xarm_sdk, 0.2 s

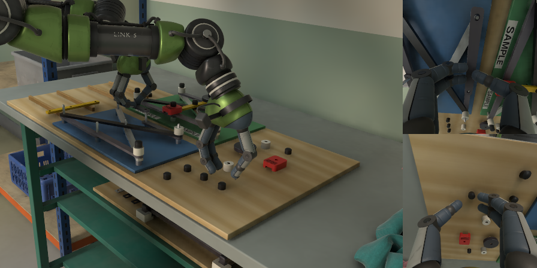R 416 -453 59, 0 0 -100, -19 98 0, 28, tips 0 -23 146, 12 22 147, -12 22 147. L 482 -67 68, -1 2 -100, 100 0 -1, 6, tips 0 12 129, 12 -12 131, -12 -12 131. Base. Camera -155 -964 429, 65 66 -37, 72 -69 4
right.set_servo_cartesian([415.8, -453.1, 58.9, 179.9, 0.1, -168.8])
right.set_gripper_position(186)
right.move_thumb(0.0, -22.8, 145.7)
right.move_index(11.5, 22.1, 146.6)
right.move_middle(-11.5, 21.7, 146.5)
left.set_servo_cartesian([482.2, -67.1, 67.7, -179.7, -0.9, 90.0])
left.set_gripper_position(43)
left.move_thumb(0.0, 11.8, 128.9)
left.move_index(11.5, -11.7, 130.8)
left.move_middle(-11.5, -11.7, 130.7)
base.move(0.0, 0.0, 0.0)

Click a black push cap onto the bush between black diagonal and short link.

right.set_servo_cartesian([415.7, -453.0, 57.9, 179.9, 0.1, -168.8])
right.set_gripper_position(172)
right.move_thumb(0.0, -20.8, 145.7)
right.move_index(11.5, 21.1, 146.6)
right.move_middle(-11.5, 21.6, 146.4)
left.set_servo_cartesian([482.2, -68.1, 66.9, -179.7, -0.9, 89.9])
left.set_gripper_position(0)
left.move_thumb(0.0, -3.1, 117.9)
left.move_index(11.5, 0.4, 124.6)
left.move_middle(-11.5, 0.4, 123.6)
base.move(0.0, -0.1, 0.0)
